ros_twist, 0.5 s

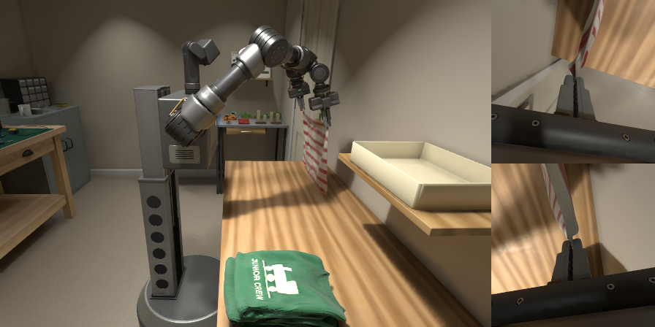R 613 -29 345, 28 2 -96, 96 6 28, 3. L 588 389 346, 29 2 -96, -96 -6 -29, 3. Base. Camera 278 -1145 566, 0 94 -34, 100 1 2

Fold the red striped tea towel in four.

right_twist: {linear: {x: -0.076, y: -0.004, z: -0.056}, angular: {x: 0.00, y: 0.01, z: 0.00}}
right_gripper: {position: 0.004}
left_twist: {linear: {x: -0.076, y: -0.006, z: -0.058}, angular: {x: 0.00, y: 0.04, z: 0.00}}
left_gripper: {position: 0.000}
cmd_vel: {linear: {x: 0.000, y: 0.000}, angular: {z: 0.000}}
